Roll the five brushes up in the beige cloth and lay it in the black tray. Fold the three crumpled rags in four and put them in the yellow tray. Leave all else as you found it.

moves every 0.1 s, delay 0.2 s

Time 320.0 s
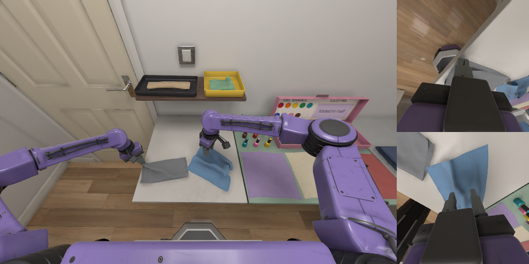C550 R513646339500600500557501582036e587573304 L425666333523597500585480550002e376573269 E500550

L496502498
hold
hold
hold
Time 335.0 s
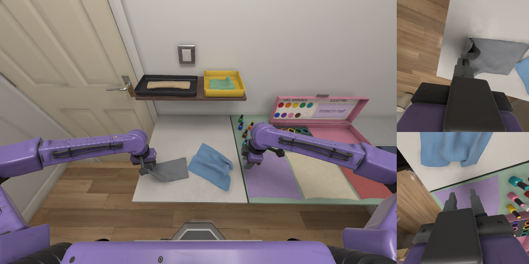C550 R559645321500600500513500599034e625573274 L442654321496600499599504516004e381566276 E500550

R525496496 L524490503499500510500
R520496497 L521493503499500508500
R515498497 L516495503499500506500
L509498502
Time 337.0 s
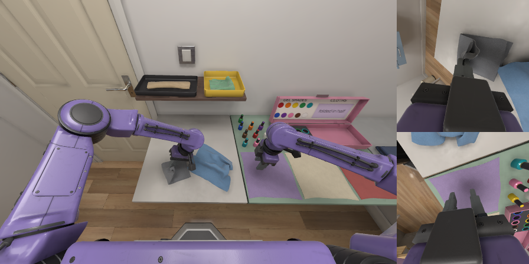C550 R571643320500600500513500599034e631574262 L468654323445582486580557520004e433560305 E500550

R500500500 L515512505497499513500
L511510504498500510500
L507506502499500506500
hold
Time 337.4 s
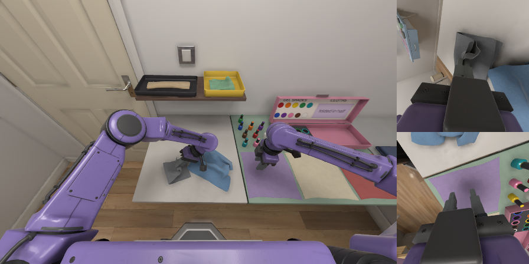C550 R571644320500600500513500599034e630575262 L474659325431570481567572518004e452568306 E500550

hold
hold
hold
L503504501499497502500
L506508501498495504500
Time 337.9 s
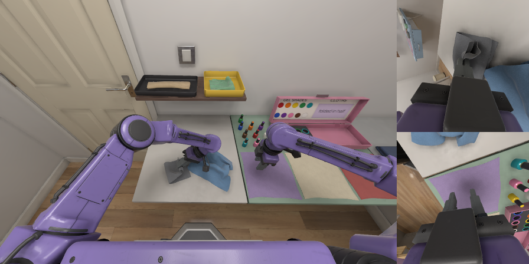C550 R571644320500600500513500599034e631575262 L475660325428567481564574518004e457571305 E500550

L507512501498495505500
L506512501499496504500
L503511500499497503500
L502510499
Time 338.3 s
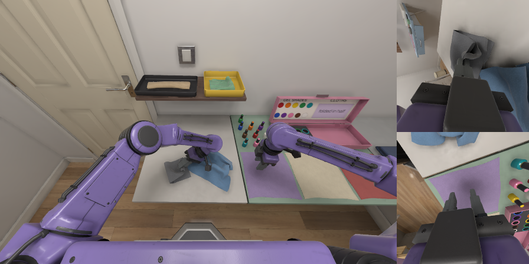C550 R571644320500600500513500599034e631575262 L477663325426563476560577519004e461575304 E500550

L500506500500499501500
hold
L500501500
hold
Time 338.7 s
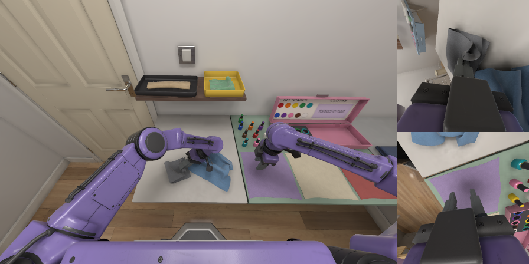C550 R571644320500600500513500599034e631575262 L478666325426562474558579520004e464580303 E500550

hold
L500499500500500500510
L499498500500500500506
L498497500500500500505
L497496499
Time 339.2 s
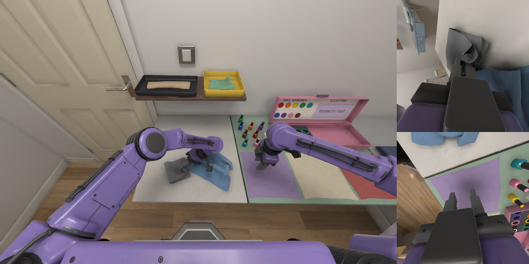C550 R571644320500600500513500599034e631575262 L478666325426562474558579521012e465580303 E500550

L496495499500500500519
L496495498
L497496499
L498497499e494500502
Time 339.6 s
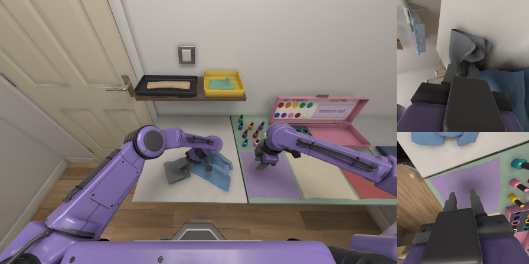C550 R571644320500600500513500599034e631575262 L477664325426562474558579521028e464578303 E500550

Le495500501
hold
hold
hold
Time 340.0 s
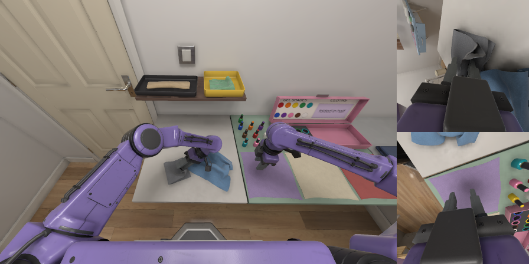C550 R571643320500600500513500599034e631575262 L476663325426562474558579520028e462577304 E500550

hold
L504500501
L508499502
L513498503
L517497505e510511495
L519496507e511513494
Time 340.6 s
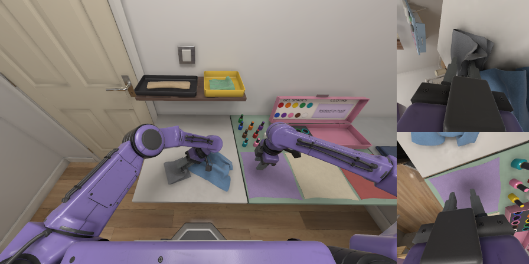C550 R571643320500600500513500599034e631575262 L477663325426562474558579521028e463578303 E500550

L519495508501499499500e511513495
L518493510504498496500
L516490511507496493503
L513488512508496491500
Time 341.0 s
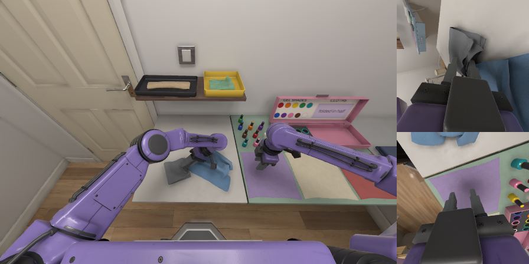C550 R571644320500600500513500599034e631575262 L483662327426562473558579521028e467582301 E500550

L511487512508496491500
L508488511506496493500
L506490508505497495500
L503493505503498497500
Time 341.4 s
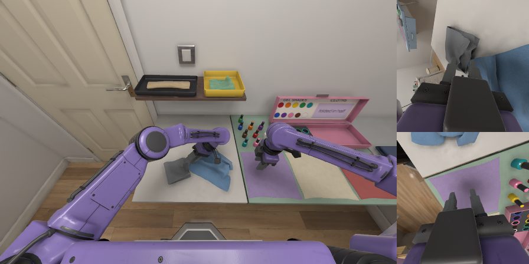C550 R571643320500600500513500599034e631575262 L488658331433570476564571530031e466578302 E500550

hold
hold
hold
L496501496499501499497
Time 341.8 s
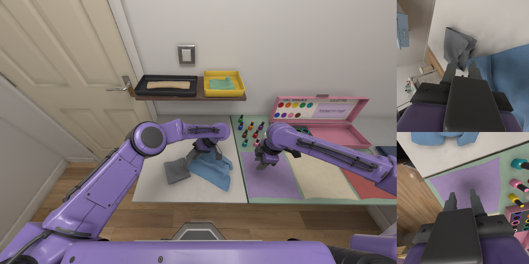C550 R571643320500600500513500599034e631575262 L490655333437574477566567535031e465575303 E500550

L491501491498501499494
L485503485498502497494e475488507
L480504481497503497494e470489508
L476506480497503496494
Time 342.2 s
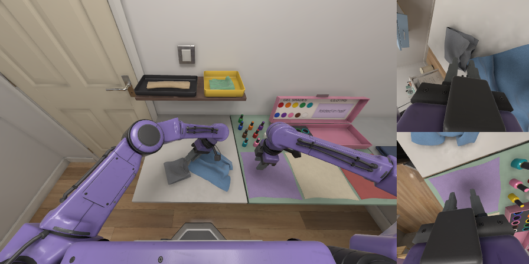C550 R571643320500600500513500599034e631575262 L488656332437574477567566533023e463573303 E500550

L474507480496503497494
L474510482497503498494
L474512484498503499496
L480514490500503499497
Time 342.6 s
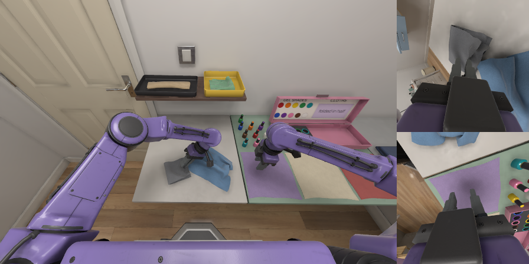C550 R571644320500600500513500599034e631575262 L480658325440576477571565528011e453570306 E500550

L487516494500502500497e489509502
L495517497
L499516499
L504512501
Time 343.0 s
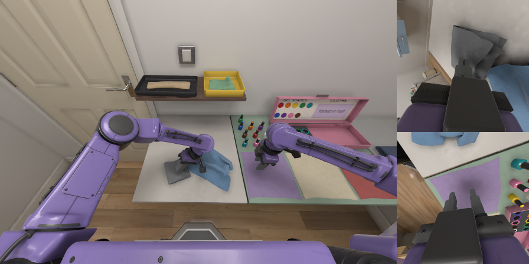C550 R571644320500600500513500599034e631575262 L474663322440577478572564526001e446570307 E500550

L507507503
L511503503
L512501504
L513501504
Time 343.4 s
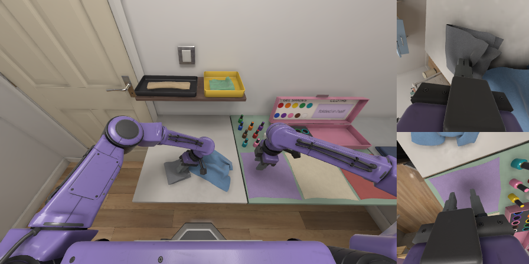C550 R571644320500600500513500599034e631575262 L475668322439576478572565526001e448574307 E500550

L513501504
L513500504
L513500504
L512500504e509507498
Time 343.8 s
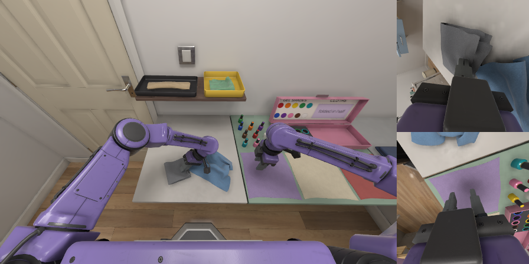C550 R571644320500600500513500599034e631575262 L480668323439576478572565526001e452576306 E500550

L512500505500500499500
L513497505501500498500
L513494505501501497505
L512491507502502496500
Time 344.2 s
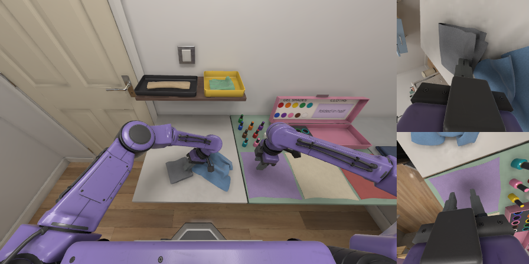C550 R571643320500600500513500599034e631575262 L485667325440577478572564526001e456577305 E500550

L511488509502503494509
L509484514502505491500
L508480519503508488506e480486504
L507478522503509487500
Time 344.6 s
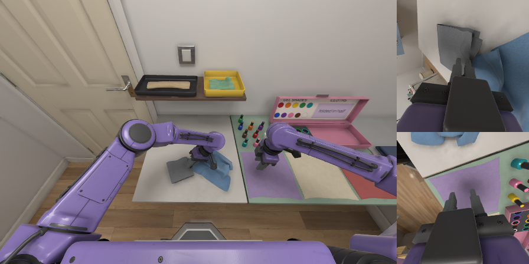C550 R571643320500600500513500599034e631575262 L488664328443580481576560525011e457576305 E500550

L506477523504509487503
L504480520503507490500
L503484516502505493500
L501491509
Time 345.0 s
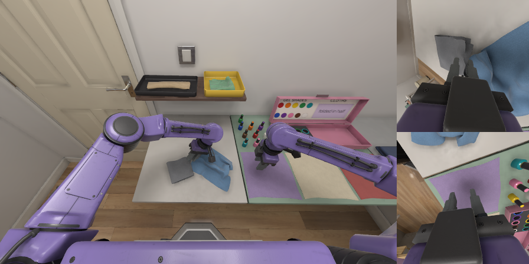C550 R571644320500600500513500599034e631575262 L491657335454588490586547519020e450571306 E500550

hold
hold
hold
R498500500500504500500 L500500502500502499500
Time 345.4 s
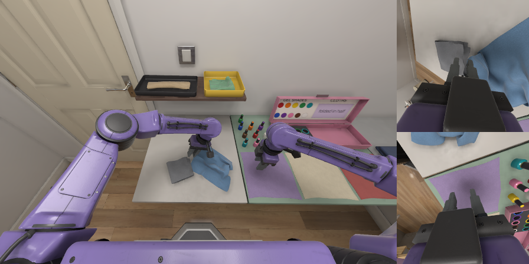C550 R571644320500600500513500599034e631575262 L491654338458590492589543516020e447569306 E500550

R497501500500509500500 L501500503499504498503
R495502501500515500500 L501499505498508496500
R493503501500519500500 L502499507497510495500e491506501
R492504501500522500500 L502499508497512495500
R491504501500523500500 L503500508497512495500
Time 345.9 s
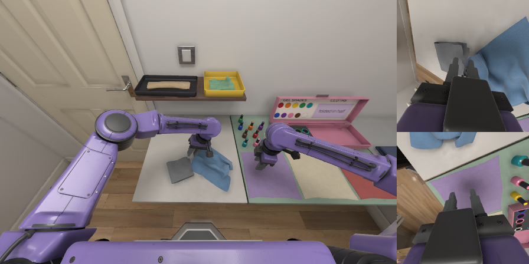C550 R570644320500600500522500598034e630575263 L491654339460591493590541512023e446569307 E500550

R492504501500524500500 L502500508498512495500
R491504501500524500500 L503500508497512494500
R492505501500524500500 L503500508497512495503
R492505501500523500500 L504500509497512494500
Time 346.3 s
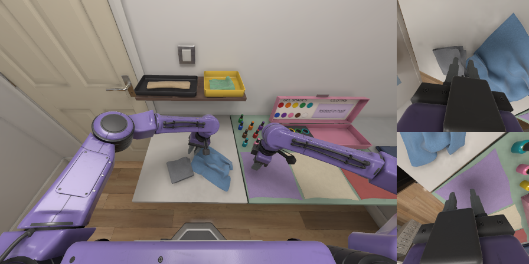C550 R567645320500600500547500588034e629574266 L492653342465593495594535498023e444571307 E500550

R492505502500523500500 L503500509498512495500
R492504502500523500500e496501507 L504500509498512495500e493508501
R492505501500524500500e497504507 L504499508497512495500
R492505501500524500500e496502507 L504500508497512494503
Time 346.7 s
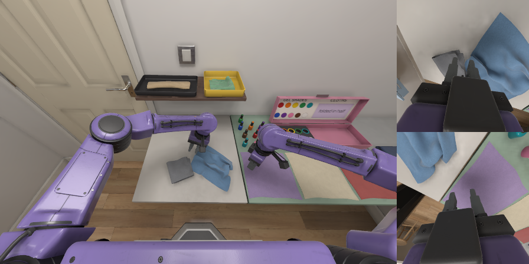C550 R565647321500600500570500572034e628573269 L493653345470595497594529483026e442572307 E500550

R492505502500524500500e497501507 L504500508497512494500
R492505502500523500500e496500508 L504500508497513495500
R492505502500523500500e495499508 L505500508497513495500
R492505501500523501500 L505500508498512495500
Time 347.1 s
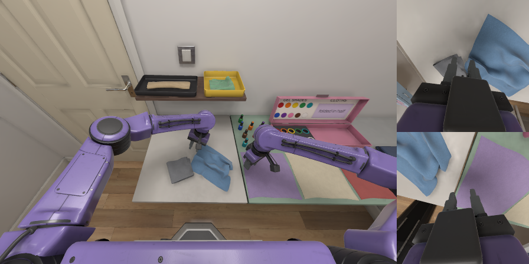C550 R562649321500600500587500549034e626574271 L495653348476597497592522468029e440575307 E500550

R493505502500524501500 L505501508498512495500
R493505502500524501500 L504500508498513495503
R493505502501524500500 L504501508498514496500
R492506502501523500500 L504501509499514496500
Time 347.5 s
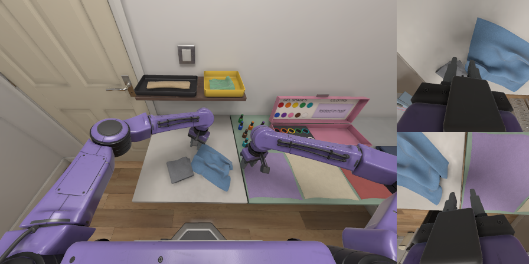C550 R559650322500600499597500522034e625574274 L496653351481598497588515454029e439577307 E500550

R492506502501523501500 L505502509500514496500
R492506502500523501500 L506503509500514496500
R493506502500523501500e496503506 L506504508500514497500
R493506503501523501500e497504505 L506505508499515497500
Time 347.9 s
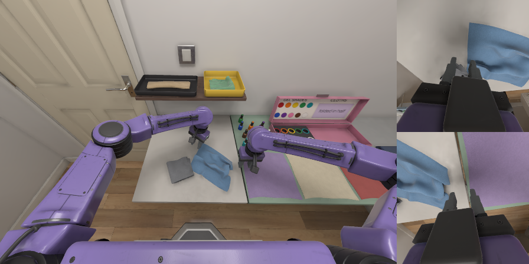C550 R557652323499600500600501494034e623573277 L498653354486599498579510440032e440579307 E500550

R493506503501524501500e497504505 L506505509500515497500e504511499
R493506503501524501500 L506506509499515497503
R493507502500524501500 L506506509500514497500
R493507503501523501500 L506506509500514496500
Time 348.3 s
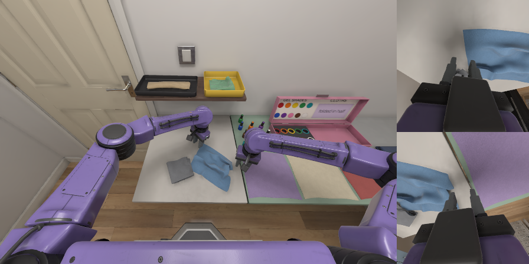C550 R554655323498600501594502466034e621574279 L500655356490599499568507427032e441582307 E500550

R493507503501523501500 L507507508500514496500
R493506503501523501500 L507507508500514497500
R493506503500524501500e494503507 L508508508499515497500
R494507503500524501500 L507508509500515497500
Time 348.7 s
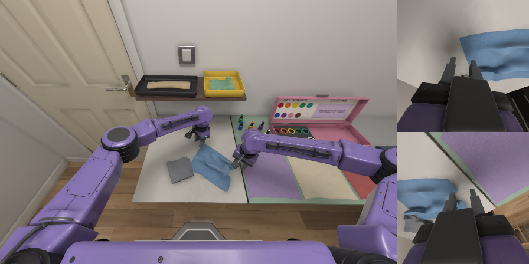C550 R552657324498600502581503441034e620574281 L502657360494600500554504416035e443585306 E500550

R494508503501523501500 L508509509500515496500
R494507503501522501500 L507508509500514496500
R494506502501519500500 L507507507500512497500
R495504502500515500500 L505505505500509498500
